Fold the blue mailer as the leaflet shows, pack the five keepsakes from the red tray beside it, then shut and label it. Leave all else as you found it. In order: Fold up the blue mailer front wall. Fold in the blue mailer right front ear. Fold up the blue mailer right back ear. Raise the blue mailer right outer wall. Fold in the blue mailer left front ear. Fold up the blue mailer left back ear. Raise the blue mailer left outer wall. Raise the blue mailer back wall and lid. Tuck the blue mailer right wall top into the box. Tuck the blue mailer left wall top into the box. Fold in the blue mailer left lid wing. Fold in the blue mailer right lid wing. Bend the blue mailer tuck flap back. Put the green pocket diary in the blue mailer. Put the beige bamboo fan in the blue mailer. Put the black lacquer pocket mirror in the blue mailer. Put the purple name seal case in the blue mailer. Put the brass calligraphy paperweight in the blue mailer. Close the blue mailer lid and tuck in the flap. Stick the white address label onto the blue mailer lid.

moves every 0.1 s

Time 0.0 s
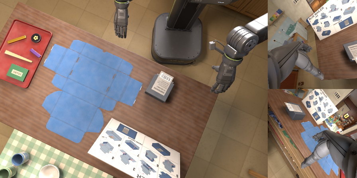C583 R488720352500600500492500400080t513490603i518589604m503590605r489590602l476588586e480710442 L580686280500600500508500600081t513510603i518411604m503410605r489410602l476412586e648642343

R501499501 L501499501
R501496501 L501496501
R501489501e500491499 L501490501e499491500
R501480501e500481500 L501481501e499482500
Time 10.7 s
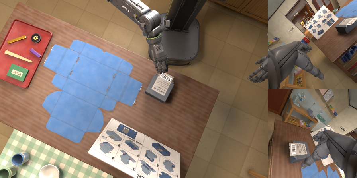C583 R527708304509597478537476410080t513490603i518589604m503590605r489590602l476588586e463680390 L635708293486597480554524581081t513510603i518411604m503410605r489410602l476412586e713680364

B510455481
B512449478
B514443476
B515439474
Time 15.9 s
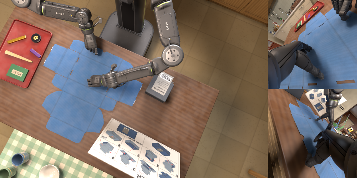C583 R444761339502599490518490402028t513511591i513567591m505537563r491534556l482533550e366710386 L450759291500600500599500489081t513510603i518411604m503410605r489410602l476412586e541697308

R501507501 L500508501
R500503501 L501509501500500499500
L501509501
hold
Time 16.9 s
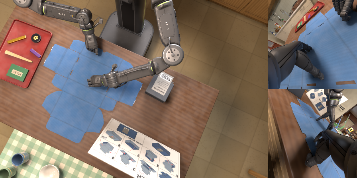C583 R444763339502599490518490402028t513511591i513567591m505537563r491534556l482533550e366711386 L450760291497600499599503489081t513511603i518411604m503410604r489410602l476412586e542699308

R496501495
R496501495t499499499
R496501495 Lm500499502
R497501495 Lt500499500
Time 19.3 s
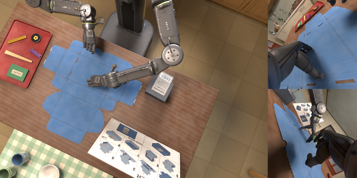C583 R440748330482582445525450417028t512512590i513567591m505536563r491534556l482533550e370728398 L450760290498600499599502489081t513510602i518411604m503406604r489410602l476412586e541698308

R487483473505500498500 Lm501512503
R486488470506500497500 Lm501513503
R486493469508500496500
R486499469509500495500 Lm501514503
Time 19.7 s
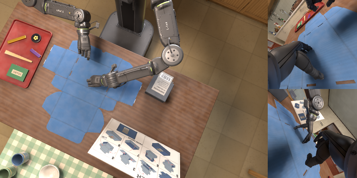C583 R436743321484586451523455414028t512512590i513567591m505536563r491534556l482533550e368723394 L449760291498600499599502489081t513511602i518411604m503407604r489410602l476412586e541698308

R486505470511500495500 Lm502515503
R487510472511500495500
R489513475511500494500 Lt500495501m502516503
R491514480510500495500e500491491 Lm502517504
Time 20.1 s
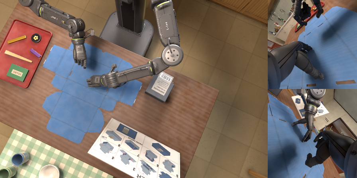C583 R431747311490592463521466408028t512512590i513567591m505536563r491534556l482533550e368720391 L449760290498600499599502489081t513511602i518411604m503407604r489410602l476412586e541698308

R493513485509500495500
R495509491506500497500 Lm502518503
R499503498
R506493514499500501500 Lm501519503
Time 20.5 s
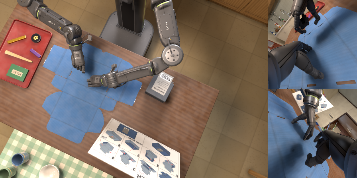C583 R430750308494596471520473406028t512512590i513567591m505536563r491534556l482533550e368718389 L449760290498600499599502489081t513510603i518411604m503408605r489410602l476412586e541698308

R512483531496498502500
R509480544498493501500 Lm501519503
R502481548503488499500 Lt499496501m501520502
R494486546508483497500
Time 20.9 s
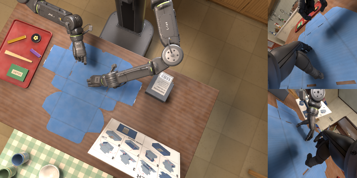C583 R432744320495595469526471408028t512511590i513567591m505536563r491534556l482533550e364716395 L449760291497600499599503489081t513510603i518411604m503408605r489410602l476412586e541698308

R488489544511481495500 Lm502521502
R482493544511480494500 Lm502521502
R476497547510481494500t501497501i500503501
R468505550506484495500t502493505i500507505 Lm502521502
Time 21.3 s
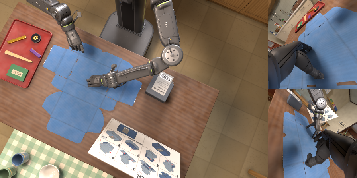C583 R427742335506598480545480413029t513511590i513568592m505536563r491534556l482533550e355706410 L449760291497600499599503489081t513510603i518411604m503409605r489410602l476412586e541698308

R462512551501488496500t501493505
R458517551498491496500t499496504 Lm502522502
R458522547496494496500
R466531528493502495500 Lm502522502
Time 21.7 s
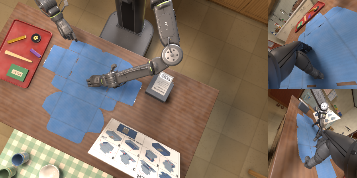C583 R414747353513597481555477420038t513505596i513575596m505536563r491534556l482533550e352694437 L449760291497600499599503489081t513510603i518411604m503409605r489410602l476412586e541699308

R476539508490508494500 Lm502522502
R489532499492508495500
R497518498 Lm502522502
R501506500 Lt500496501
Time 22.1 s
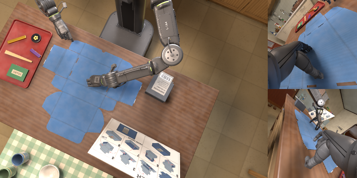C583 R408757354517594470547466418038t512505596i513574596m505536563r491534556l482533550e353695444 L449760291497600499599503489081t513510603i518411604m503410605r489410602l476412586e541699308

L504509501
hold
hold
hold
Lt501496501
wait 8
Lm502520501
hold
hold
hold
hold
Lm501519502
hold
hold
Lm501518502
hold
hold
hold
Lm501518502
hold
Lm501517502
hold
hold
hold
Lm501517503
hold
Lm500516503
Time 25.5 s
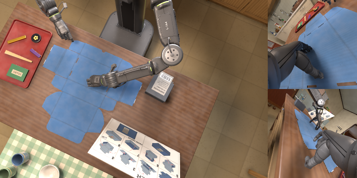C583 R408757354517594470546466418038t512505596i513574596m505536563r491534556l482533550e353695444 L449760291497600499599503489081t513509603i518411604m504411606r489410602l476412586e541699308

Lt501497500
hold
hold
Lm501516502
hold
hold
Lt501498501
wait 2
Lm500515502
hold
Lm500514501
hold
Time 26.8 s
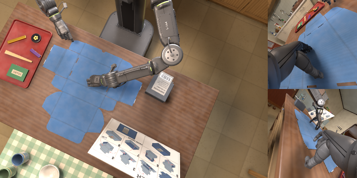C583 R408758354517594470546466418038t512505596i513574596m505536563r491534556l482533550e353695444 L449760291497600499599503488081t513509603i518411604m503411605r489410602l476412586e541699308

Lt502498500
hold
Lm501513502
hold
hold
Lm501513503
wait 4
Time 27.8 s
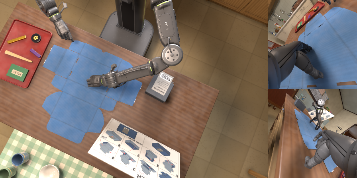C583 R408758354517594470546466418038t512505596i513574596m505536563r491534556l482533550e353695444 L449760291497600499599503489081t513508603i518411604m504411605r489410602l476412586e541699308

hold
hold
hold
hold
hold
hold
hold
hold
hold
Lm501513503
hold
hold
hold
hold
Lm500512502
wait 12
Lm500511502
hold
hold
hold
R519501491506502503500t500501498i500498498
R537501483511504505500t500505495i500494495
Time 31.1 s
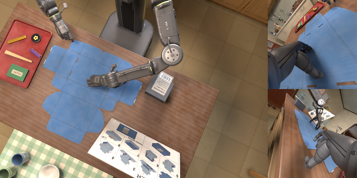C583 R409758354516595472546467418037t512505596i513574596m505536563r491534556l482533550e353696442 L449760291497600499599503488081t513508603i518411604m503411605r489410602l476412586e541699308

R551501476515506508500e503546438 Lm501511502
R555500475516507508500t500504497i500496497e510548425
R555500475513510507500t500504499i500498500r500500499e519547421
R552500477509513505500t501512498i501490497m500500498r500500498l500500498
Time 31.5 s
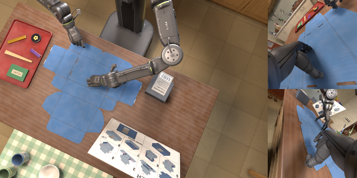C583 R426759346507599488541486410029t512511591i513568592m505536563r492534556l482533550e356712419 L449760291497600499599503488081t513508603i518411604m504411605r489410602l476412586e541699308

R548499479504516503500t500502499i500497499m500500499r500500499l500499500
R542500482501518501500t500498500i500502500m500500501r500500501
R531506487499515500500m500500501r500500501l500500501
R520512492499510500500
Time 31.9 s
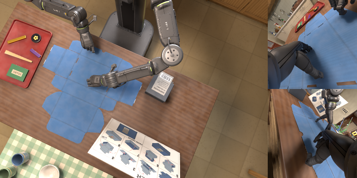C583 R441759340503600491524490403026t513513591i513567591m505536563r492534555l482532550e367726401 L449760291497600499599502488081t513508603i518411604m504410605r489410602l476412586e541698308

R510514496
R504512498499502500500
R501508499
hold
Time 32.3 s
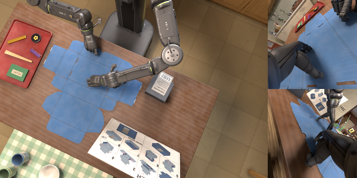C583 R443763339502599490519489402028t512512591i513567591m505537563r492534555l482533550e370730400 L449760291498600499599502488081t513508603i518411604m503410605r489410602l476412586e541698308

Rt500499500
hold
hold
Rt501499500
hold
Rt502498500
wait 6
Rt503498500
hold
hold
Rt503497501
hold
hold
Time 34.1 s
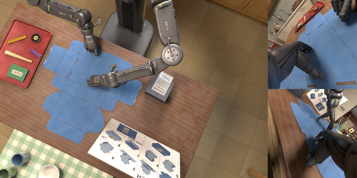C583 R443763338502599490519489402028t513511591i513567591m505537563r492534555l482533550e370730400 L449760291497600499599502489081t513508603i518411604m503410605r489410602l476412586e541698308

hold
hold
hold
hold
hold
Rt503497500
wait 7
Rt503497499
hold
Rt502497499
hold
Lt502499500
R500502499
R499501498
R498501496
R498501496
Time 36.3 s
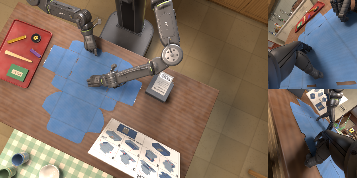C583 R443763338502599490519490402030t514510591i513567591m505537563r492534555l482533550e370730400 L449760291497600499599502488081t513508602i518411604m503410605r489410602l476412586e541698308

R497502495t501499499
R497502494t500500499
R497502494t499500499
R498502495499500501500t498500499
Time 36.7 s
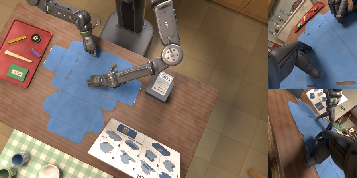C583 R442763336502599490519490402029t515510591i513567591m505537563r492534555l482533550e370729400 L449760291497600499599502488081t513508602i518411604m503410605r489410602l476412586e541698308

R499501497496500502500
R499500498494500503500t498500499
R499500499491500504500t497501499
R499499500490500504500e500503505
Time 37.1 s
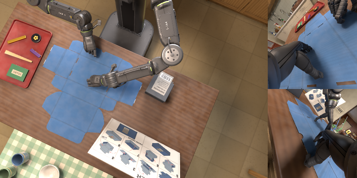C583 R442762336500599484519485403030t515510591i513567591m505537563r492534555l482533550e371730400 L449760291497600499599502488081t513508602i518411604m503410605r489410602l476412586e541698308

R500498500487500506500
R500497500484499507500t496501499
R500496501481499508500t496502499
R500496501481499508500t496502499 Lm501512503
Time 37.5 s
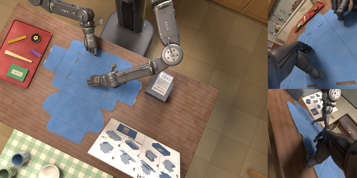C583 R442761336492594468521470407030t514510591i513567591m505537563r492534555l482533550e371732403 L449760291497600499599502488081t513508602i518411604m503410605r489410602l476412586e541699308

R500496501480500509500t496502499
R500495501482500508500t496502499
R500493500486500506500t496503499e505510514
R499490498492499504500e504508512
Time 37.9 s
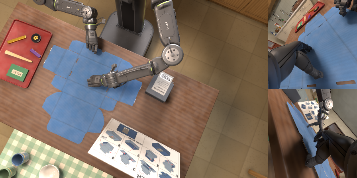C583 R442759336484585450524454415029t513510591i513567591m505537563r492534555l482533550e373736407 L449760291497600499599503489081t513507603i518411604m503411606r489410602l476412586e541699308

R498487496495499503500e505507510 Lm501511502
R497483494496500502500e504506507
R495479490496500502500e502501500
R494476485t497503498
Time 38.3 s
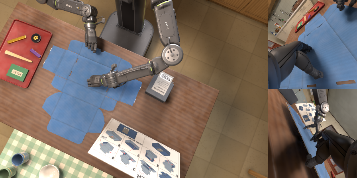C583 R441754335483582445525450417030t512510591i513567591m505537563r492534555l482533550e375738410 L449760291497600499599503489081t513507603i518411604m503411605r489410602l476412586e541699308

R492475480499500501500
R490476476501500500500t498504498 Lm502509502
R488480472504499498500
R486484468505499498500 Lm502508502
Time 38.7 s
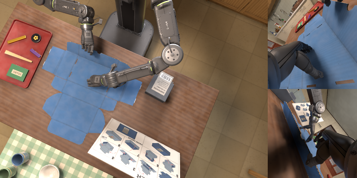C583 R438746328483583446525451417027t511512590i513567591m505537563r492534555l482533550e373735404 L449760291497600499599503489081t514507603i518411604m503412605r489410602l476412586e541698308

R486488467507499497500 Lm502508502
R485493467508500496500t500500499
R485500467510500496500e494483481 Lm502507502
R486506468511500495500t500499500e495484482
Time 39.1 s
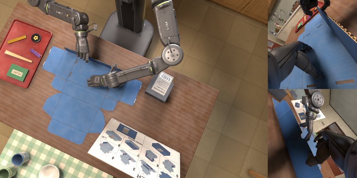C583 R434744317486588454524458412026t512513590i513567591m505537563r492534555l482533550e372730398 L449760291497600499599503489081t514507603i518411604m503412605r489410602l476412586e541698308

R487510471511500495500
R488513475511500494500t500498500 Lm502506502
R490515479510500495500
R492514484509500496500
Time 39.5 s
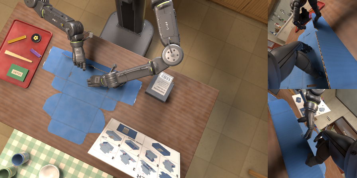C583 R430748309492594466521469407027t512512590i513567591m505537563r492534555l482533550e371726393 L449760290497600499599503489081t514507603i518411604m503412605r489410602l476412586e541698308

R495510490506499497500t500498500 Lt501500500m502505502
R499503499502499499500 Lt500499500
R506493516498499501500t500497500 Lt500499500
R510484533496498502500 Lt499500500
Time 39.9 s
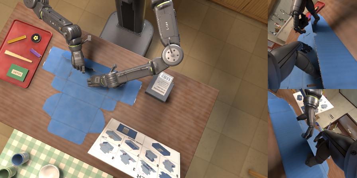C583 R430749308494595471521473406028t513511590i513567591m505537563r492534555l482533550e371726392 L449760290497600499599503489081t514506603i518411604m504411605r489410602l476412586e541698308

R507481545498493500500 Lt499500500
R500482548503487498500t500499500 Lm501505502
R492486546508483496500
R487489543511481495500 Lm502504502
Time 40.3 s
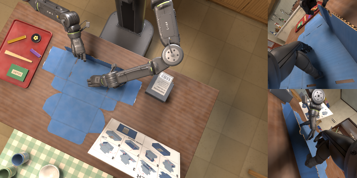C583 R431743323498596471532473409030t513510591i513568591m505537563r492534555l482533550e364722401 L449760290497600499599503489081t514507603i518411604m503411605r489410602l476412586e541698308

R481493544511480494500e467459545 Lm502504502
R475498547510481494500t500498501i499504502
R466505550505484495500t500495505i499507506
R460512552501488496500t501496504i500506505
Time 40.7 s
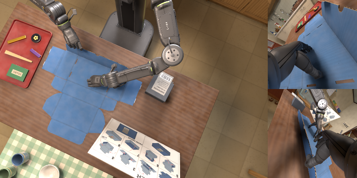C583 R423743339509598482550481415033t513508592i512571594m505537563r492534555l482533550e354709418 L449760290497600499599503489081t514507603i518411604m504411605r489410602l476412586e541698308

R457517552498491496500t500497504 Lm501503502
R458522546496494496500
R466532526492502495500
R477538507490508494500
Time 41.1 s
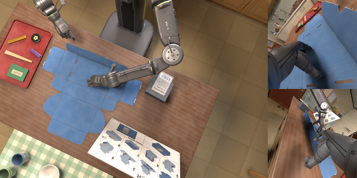C583 R410750354515597478554474420038t513505596i513574597m505537563r492534555l482533550e353695442 L449760291497600499599503489081t513506603i518411604m503411605r489410602l476412586e541699308

R489531498492508495500 Lm502502501
hold
hold
hold
